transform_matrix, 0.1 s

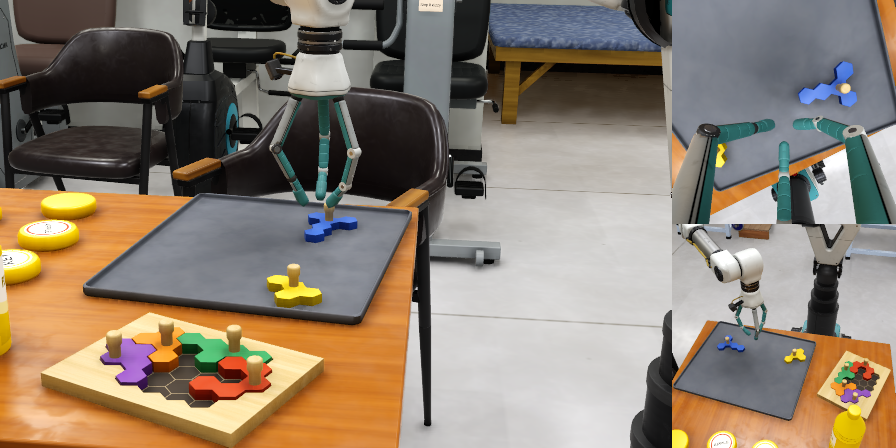R 506 -212 90, 0 0 -100, -85 -52 0, 29, tips 0 -21 199, 18 10 200, -18 11 199. Camera 291 1029 478, 14 -94 -32, -99 -16 1
matrix: 0.524 -0.852 0.001 0.506 -0.852 -0.524 0.002 -0.212 -0.002 -0.002 -1.000 0.090; gripper: 0.029; thumb: 0.000 -0.021 0.199; index: 0.018 0.010 0.200; middle: -0.018 0.011 0.199

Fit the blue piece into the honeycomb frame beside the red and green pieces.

matrix: 0.600 -0.800 0.000 0.506 -0.800 -0.600 0.004 -0.285 -0.004 -0.003 -1.000 0.082; thumb: 0.000 -0.020 0.199
